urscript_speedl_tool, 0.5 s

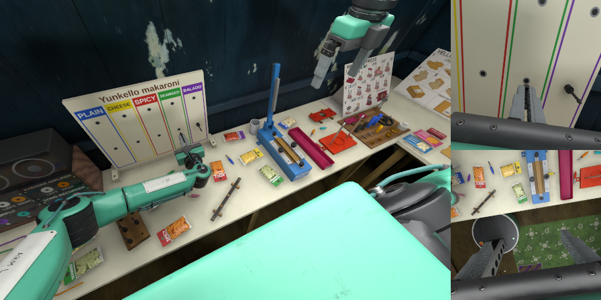R 266 227 414, 0 100 0, 90 0 44, 110. L -178 584 540, -43 0 90, 90 0 43, 5. Base. Camera 747, 1 78 63, 100 -1 0

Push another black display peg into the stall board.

speedl(in_tool([0.000, 0.000, 0.000, 0.00, 0.00, 0.00]), a=5) # right
rq_move(0) # right
speedl(in_tool([0.000, 0.002, 0.049, 0.00, 0.00, 0.00]), a=5) # left
rq_move(254) # left
set_base([0.000, 0.000, 0.000])
